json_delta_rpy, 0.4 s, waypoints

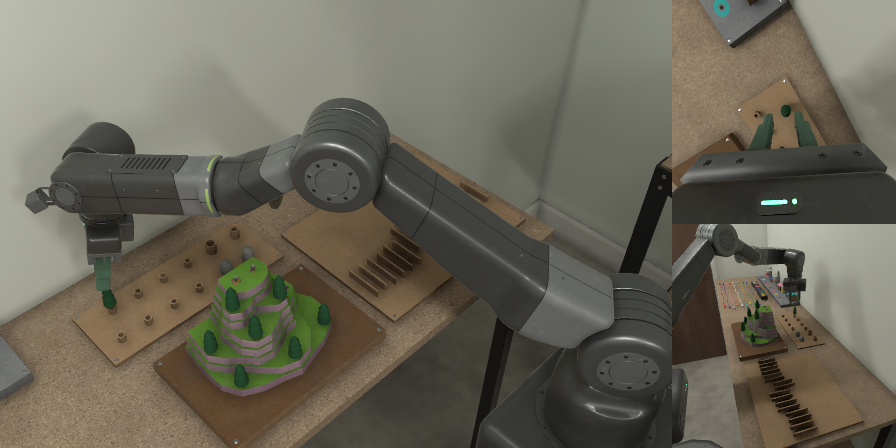R 709 389 92, 8 17 -98, 89 -45 0, 30. Base. Camera -143 697 972, 53 -50 -68, -69 -72 -1

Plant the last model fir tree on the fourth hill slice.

{"arm": {"position": {"x": 1.4, "y": -1.6, "z": -48.2}, "rotation": {"roll": 0.2, "pitch": -0.2, "yaw": -0.1}}}
